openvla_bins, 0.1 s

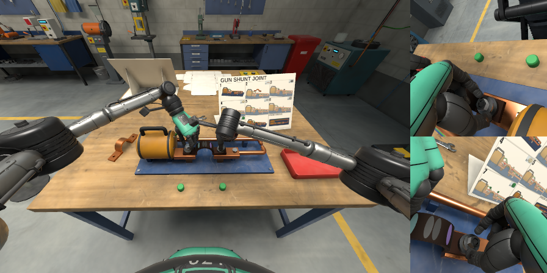R 68 33 563, -1 71 70, 25 -68 69, 13, tips 15 27 125, 15 67 125, 6 43 74, -10 40 66, -21 40 59. L -73 36 561, 0 71 71, -73 -48 49, 13, tips 15 -27 124, 15 -67 125, 6 -43 73, -10 -40 66, -21 -39 60. Base. Head 0 42. Camera 521, 0 -71 -70

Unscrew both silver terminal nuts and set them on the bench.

128 128 128 128 141 140 35 128 128 128 128 128 128 128 128 128 128 128 128 128 128 128 128 128 128 127 140 141 35 128 128 128 128 128 128 128 128 128 128 128 128 128 128 128 128 128 128 128 128
